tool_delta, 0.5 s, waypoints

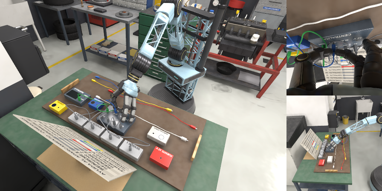R -113 629 553, -45 73 -51, 68 -9 -72, 4, tips 0 -16 158, 30 94 176, 0 12 160, -30 95 176. Base. Camera 704, 3 68 73, 100 -5 0

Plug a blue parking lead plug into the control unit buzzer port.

R486500506500500500496t500508495i500499500m500487493r500499500 B500500500
